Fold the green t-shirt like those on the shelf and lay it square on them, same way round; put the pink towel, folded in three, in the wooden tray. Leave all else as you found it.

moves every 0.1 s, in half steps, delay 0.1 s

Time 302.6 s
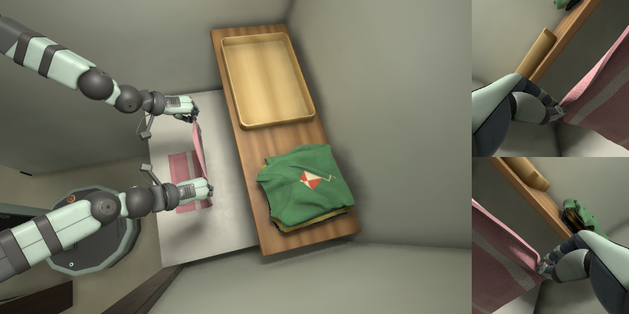C571 R496660279532593518591464521000t512530605i515542605m502539606r489538603e410584227 L484660333534593509410536476000t517471606i514458605m504461605r489462603e384589341

R508510500500500497500 L508510500500500497500
R503504500 L503504500
hold
hold
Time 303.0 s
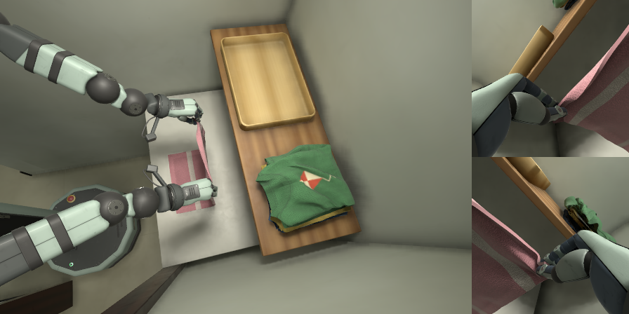C571 R498662280534592518590463521000t512530605i515542605m502539606r489538603e411589228 L486662333536593509410537476000t517471606i514458605m504461605r489462603e385592340

hold
hold
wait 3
L497496497
R494498497 L494496497
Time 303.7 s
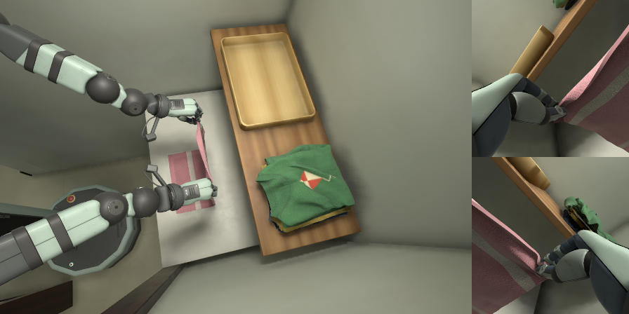C571 R498662280534592518590463521000t512530605i515542605m502539606r489538603e411589228 L486662333536593509410537476000t517471606i514458605m504461605r489462603e385592340

R493498496 L493498496 B502500500
R491498495 L490498496 B503500500
R490498493 L490500496 B505501500
R487500494 L487500496 B506501500
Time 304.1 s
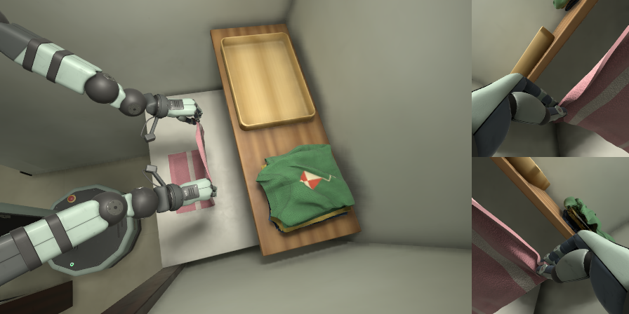C571 R498662279534592518590463521000t512530605i515542605m502539606r489538603e412588228 L485662333536593509410537476000t517470606i514458605m504461605r489462603e386592340

R484498494 L483498495 B507501500
R481498494 L481498494 B508501500
R478496491 L478496491 B510501500
R475498491 L475496491 B511501500
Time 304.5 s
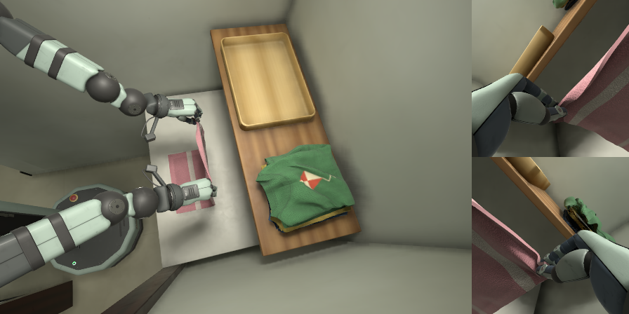C571 R497662280534592518590463521000t512530605i515542605m502539606r489538603e415585228 L485662333536593510410537476000t517470606i514458605m504461605r489462603e388589343

R477500490 L475500491 B512501500
R475500489 L474500490 B512501500
R472498489 L471498490 B513501500
R468498488 L470496489 B514502500
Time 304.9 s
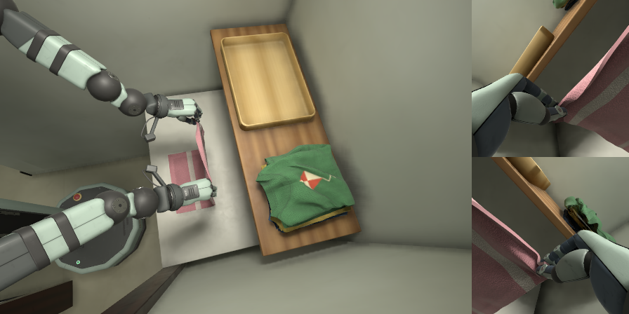C571 R498662280534592518590463521000t512530605i515542605m502539606r489538603e418582228 L485662333536593509410537476000t517470606i514458605m504461605r489462603e390588346

R468498488 L468498488 B515502500
R470498489 L468498490 B516502500
R467500489 L468500490 B516501500
R467498486 L468500488e492498509 B516501500
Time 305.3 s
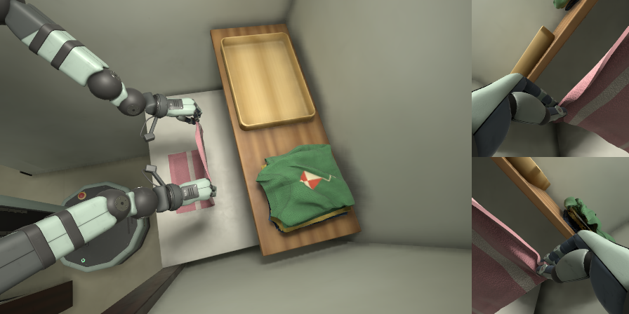C571 R497662280534592518590462521000t512530605i515542605m502539606r489538603e424577228 L485662333536593509410537476000t517471606i514458605m504461605r489462603e396584351

R467498486 L467496486e492498509 B516502500
R467498486 L464496486e493496507 B517502500
R465498488 L464498489 B517502500
R465498488e499492489 L467498489 B516502500
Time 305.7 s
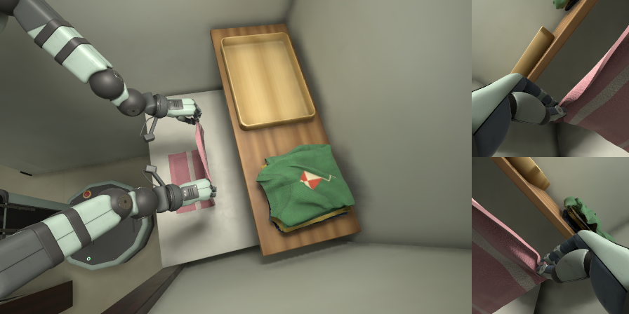C571 R497662280534592518590462521000t512530605i515542605m502539606r489538603e429574229 L485662333536593510410537476000t517471606i514458605m504461605r489462603e400583355

R467500486 L467498489 B516502500
R467500486 L465498488 B516501500
R468498488 L468498488 B516501500
R470498489 L471498487 B515502500
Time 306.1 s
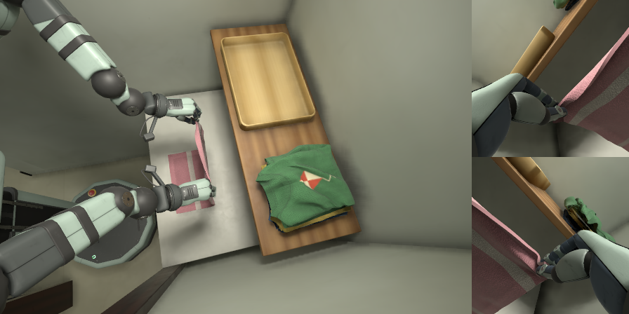C571 R497662280534592518590462521000t512530605i515542605m502539606r489538603e435571229 L485662333536593509410537476000t517471606i514458605m504461605r489462603e406581358

R470498489 L470498489 B515502500
R471498490 L470500492 B514501500
R474498490 L473500492 B513501500
R475500489 L474498490 B512501500
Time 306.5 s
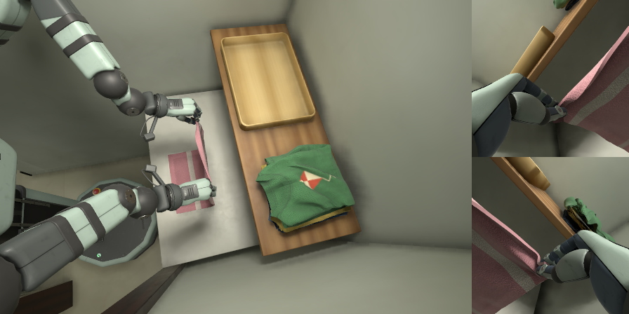C571 R497662280534592518590462521000t512530605i515542605m502539606r489538603e438569230 L485662333536593509410537476000t517471606i514458605m504461605r489462603e409580360

R475498489 L475496489 B511501500
R478498491 L478498491 B510501500
R481498494 L481498494 B509501500
R484498494 L483498495 B508501500
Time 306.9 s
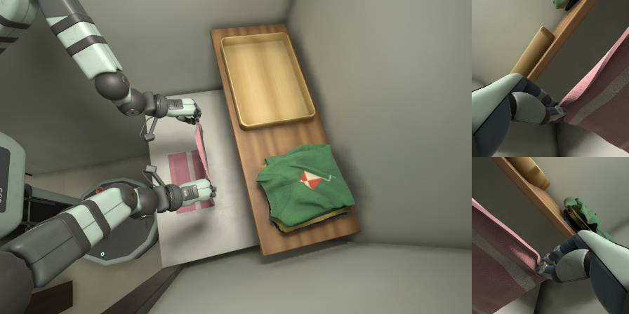C571 R497662280534592518590463521000t512530605i515542605m502539606r489538603e443568232 L485662333536593510410537476000t517471606i514458605m504461605r489462603e415579361

R486500495 L484498494 B506501500
R487500494 L487498494 B505501500
R488498495 L490498496 B504500500
R493498496 L493498496
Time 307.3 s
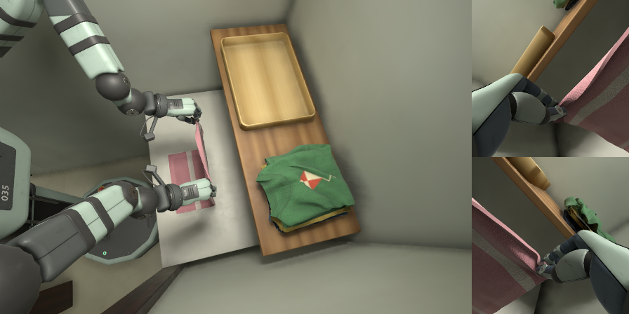C571 R497662280534592518590463521000t512530605i515542605m502539606r489538603e445567233 L485662333536593509410537476000t517471606i514458605m504461605r489462603e417578362

B501500500
hold
hold
hold
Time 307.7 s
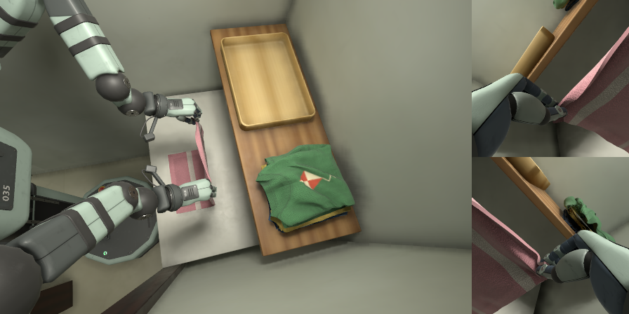C571 R497662280534592518590463521000t512530605i515542605m502539606r489538603e445567233 L485662333536593510410537476000t517471606i514458605m504461605r489462603e417578362

hold
R499498499
Re497504497 L497496497e497504500
Re494506495 Le494506500
R496496499e491508492 Le493508502
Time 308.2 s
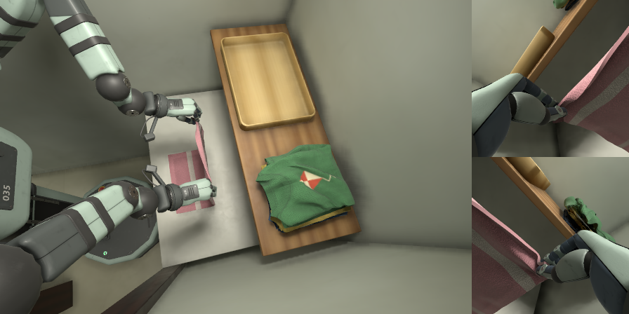C571 R497662280534592518590463521000t512530605i515542605m502539606r489538603e444568232 L485662333536593510410537476000t517471606i514458605m504461605r489462603e417579362

Re490508491 Le490510502
Re488512489 Le487512502
Re487512488 Le487514502
Re484514488 Le485516502
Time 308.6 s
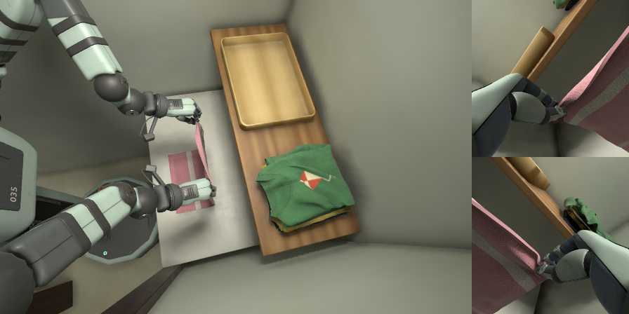C571 R497662280534592518590463521000t512530605i515542605m502539606r489538603e441569230 L485662333536593510410537476000t517471606i514458605m504461605r489462603e414581362

Re481516486 Le482518502
Re479520484 Le482522502
Re479520484 Le482522502
Re481522486 L499498499e482522502
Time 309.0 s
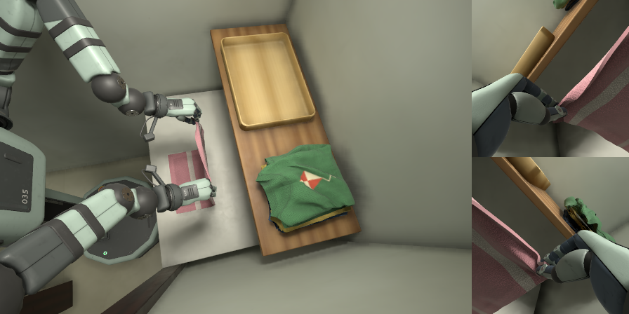C571 R497662280534592518590463521000t512530605i515542605m502539606r489538603e438572228 L485662333536593510410537476000t517471606i514458605m504461605r489462603e411584362

Re481522486 Le483522501
Re481524486 Le483522501
Re481524486 Le483524501
Re482526487 Le483526501
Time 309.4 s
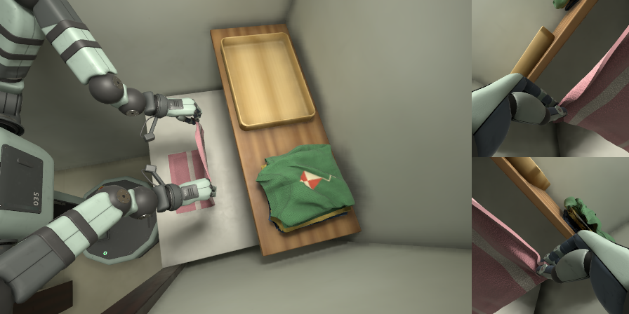C571 R497662280534592518590463521000t512530605i515542605m502539606r489538603e433576224 L485662333536593509410537476000t517470606i514458605m504461605r489462603e406588363

R499498499e482526487 Le483526501
Re481528488 Le484526499
R499500499e484526488 Le484526499
Re487524491 Le487522499
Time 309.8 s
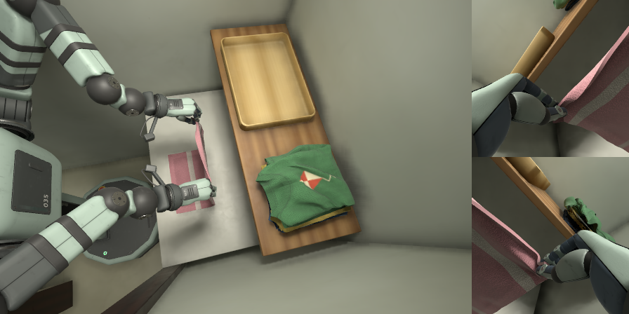C571 R497662280534592518590463521000t512530605i515542605m502539606r489538603e427583221 L485662333536593509410537476000t517471606i514458605m504461605r489462603e401595363

Re490518493 L499500499e493518499
Re494516495 Le496514499
R499500499
Re499508499 Le500508500
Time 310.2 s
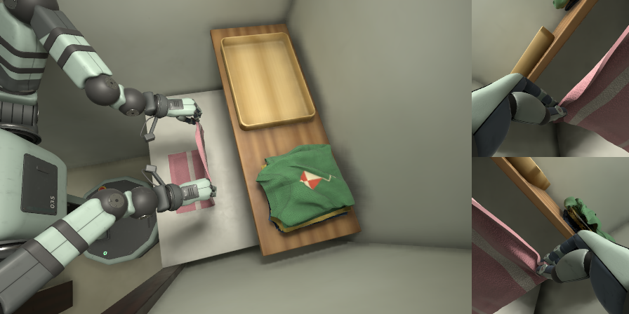C571 R497662280534592518590463521000t512530605i515542605m502539606r489538603e425586219 L485662333536593509410537476000t517470606i514458605m504461605r489462603e399598363

hold
hold
hold
hold
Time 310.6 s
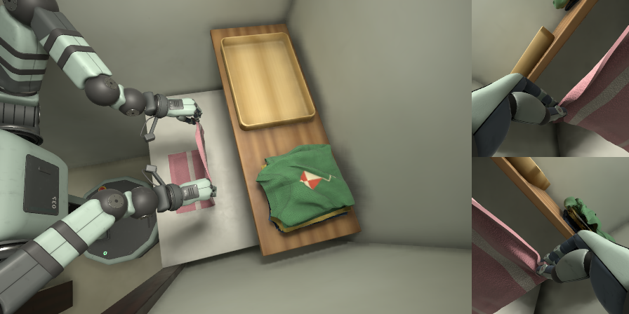C571 R497662280534592518590463521000t512530605i515542605m502539606r489538603e425586219 L485661333536593509410537476000t517470606i514458605m504461605r489462603e399598363

hold
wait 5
R499500499 L500500500
R503506500 L504506501501500499500
R510512501499500499500 L509512502
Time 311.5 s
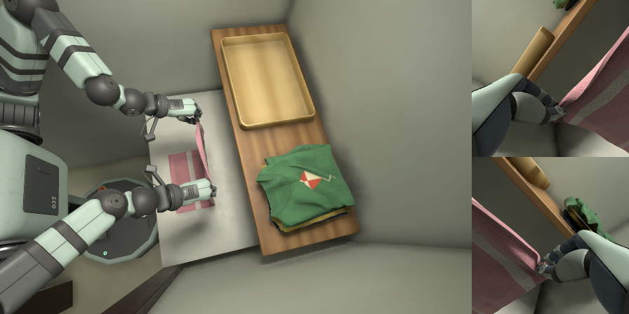C571 R497662280534592518590463521000t512530605i515542605m502539606r489538603e425586219 L485662333536593509410537476000t517470606i514458605m504461605r489462603e399598363

R517520502496500496500 L517520502501500499500
R523528504496498496500 L523528504500500497500
R530534505495498493500 L529536507501500496500
R534540507495498493500 L534540507501500496500
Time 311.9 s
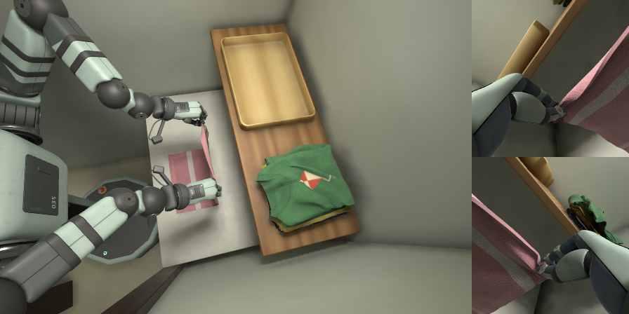C571 R502667281536592516589461523000t512530605i515542605m502539606r489538603e429589222 L490667334537592510411539476000t517470606i514458605m504461605r489462603e403601362

R536542508494498495500 L536542508501500496500
R534542507493500493500 L536542508503500494500
R534540507494500492500 L534540507503500494500
R533540508495498493500 L533540508501500496500
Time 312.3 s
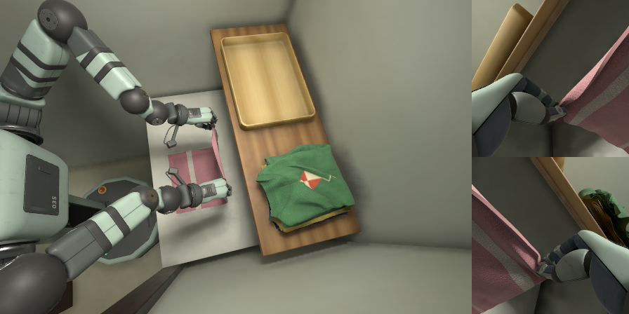C571 R512678283541591512587458526000t513530605i515542605m502539606r489538603e438597230 L500678336541591512412542477000t517470606i514458605m504460605r489462603e412609361

R534542507494498495500 L534540507500500497500
R537540506493498496500 L537540506500500497500
R539538508493498496500 L539538508
R540536509493498496500 L540538509
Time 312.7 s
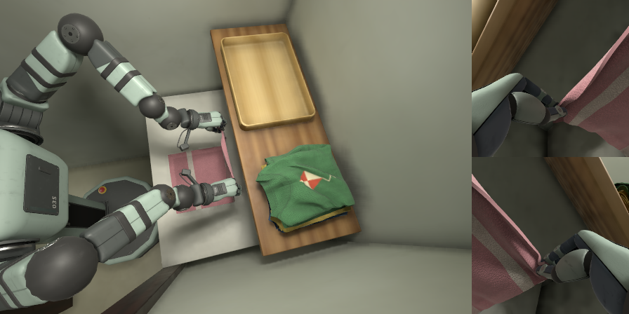C571 R520687285543590508585456530000t513530605i515542605m502539606r489538603e444606236 L508687338542590511413544477000t517470606i514458605m504460605r489462603e418616360

R539538511493498496500 L539538511
R536540508491498495500 L535538509
R529544507491498495500 L529544507
R519548503491498498500 L517548505500500500500
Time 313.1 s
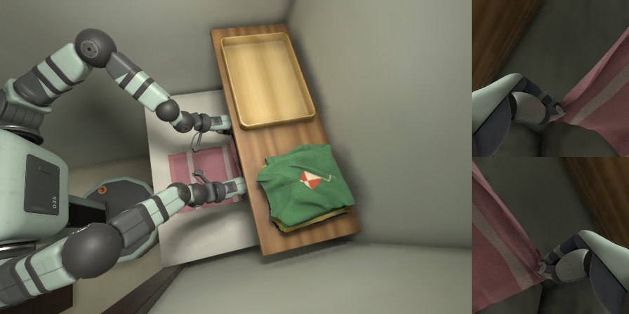C571 R528695287546589503583456533000t513530605i515542605m502539606r489538603e448613240 L516695340542590511413544477000t517470606i514458605m504460605r489462603e422621358

R501552499492494503500 L501550501497500506500e517538496
R487552494493488510500 L487550496498500511500e511532499
R475550491492486515500 L476550494498500514500
R470546489492488515500 L470546492497500516500
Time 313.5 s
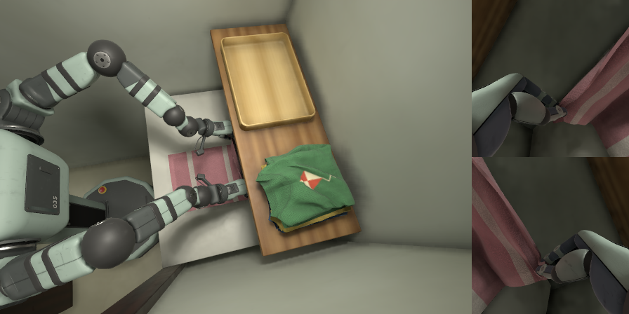C571 R527708286540592501583463542000t513530605i515542605m502539606r489538603e451621242 L515708339536593510410537477000t517470606i514458605m504460605r489462603e426629356

R462542488492486515500 L464542492495498517500
R460538488492486515500 L458538492494498516500
R458536487491486513500 L457538491495500514500
R457538488491486513500 L457538491498500514500
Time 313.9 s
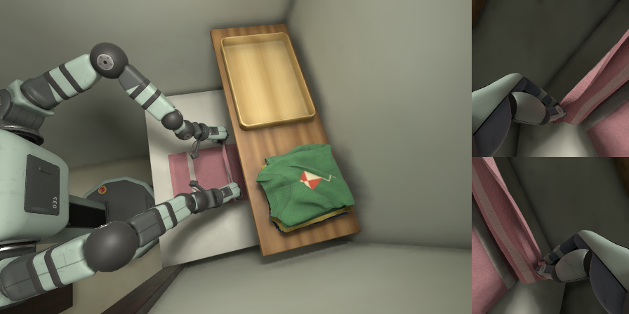C571 R519717284530595498581475553000t513530605i515542605m502538606r489538603e452622241 L507717337524597506406525475000t517471606i514458605m504460605r489462603e426631357

R460540488493488510500 L460540491498500511500
R462542488497492506500 L464542492
R468540490499494504500 L470540495499500504500
R473536492497496503500 L474534496
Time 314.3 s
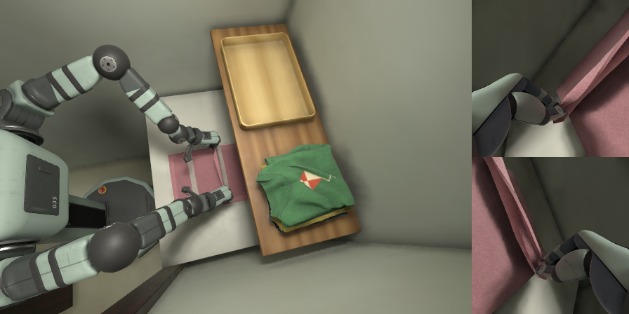C571 R512725283526597498579481558000t513530605i515542605m502538606r489538603e453624241 L500726336519598505405519475000t517471606i514458605m504461605r489462603e426634358

R480526493 L483524495
R487518494499498501500 L487518496499500501500
R494508495 L491508498
hold
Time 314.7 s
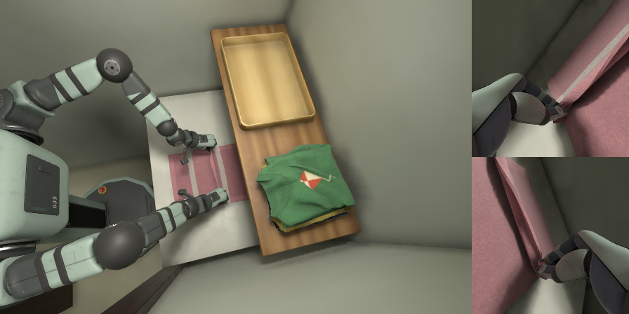C571 R508731282524597497578482560000t513530605i515542605m502538606r489538603e454627241 L496731335517598504405517475000t517471606i514458605m504461605r489462603e427637358

R497498497
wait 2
R500492497 L501492501501500499500
R503486497 L504486501
R507478498501502499500 L509478502501500499500
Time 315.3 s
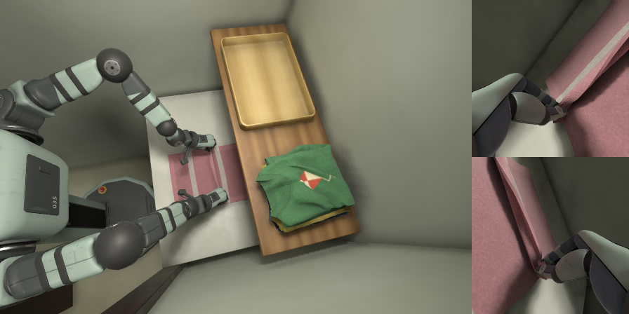C571 R509730282524597497578482560000t513530605i515542605m502538606r489538603e454626241 L496730335517598505405518475000t517471606i514458605m504461605r489462603e427636358

R511472499 L511472502503500497500e497496503
R514468502501504499500 L516468503e496490502
R519466503503504497500 L520466505501500496500e499490499
R523466504501504496500 L524464506
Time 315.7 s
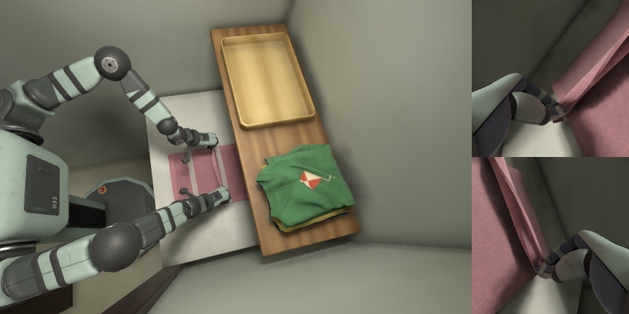C571 R511725283525597498579481559000t513530605i515542605m502538606r489538603e453623241 L500725336518598505405519475000t517471606i514458605m504461605r489462603e426634358

R524468503501502496500 L527466506501500496500
R526470504503502497500 L529470507501500496500
R531472504503502497500 L532474507501500496500
R530476505 L532476507501500496500
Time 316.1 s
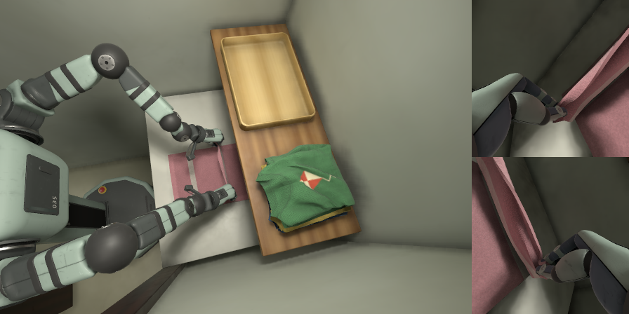C571 R518719284528596499579478557000t513530605i515542605m502538606r489538603e452622240 L506719337521598506406522475000t517471606i514458605m504461605r489462603e426632357

R526484504501502499500 L527482506
R513504501501500499500 L511502502
R497526497499496501500 L496524499500500503500
R488536495497496503500 L489536498499500504500
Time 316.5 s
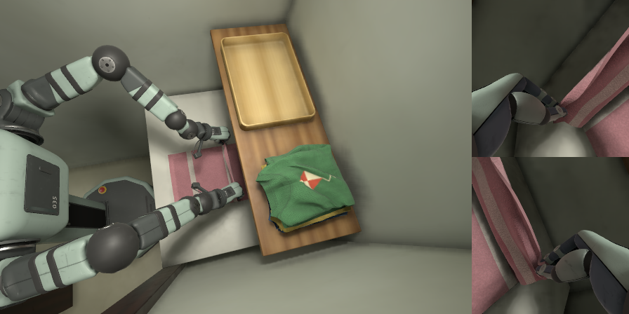C571 R522717285529596499579477556000t513530605i515542605m502538606r489538603e453623241 L510717338523597506406523475000t517471606i514458605m504461605r489462603e427633356

R486536495497496503500 L486536498
R483536495497496503500 L481536497500500503500
R481534494497498503500 L480534495499500504500
R480530493497498503500 L481528497499500504500
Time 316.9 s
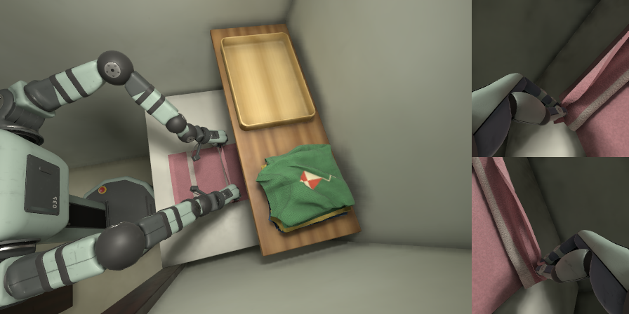C571 R520725285526597498578480559000t513530605i515542605m502538606r489538603e454628241 L508725338520598506405521475000t517471606i514458605m504461605r489462603e428637355

R481522494 L481522497
R484516497499498501500 L484516497499500501500
R488512495 L489510498
L493504499
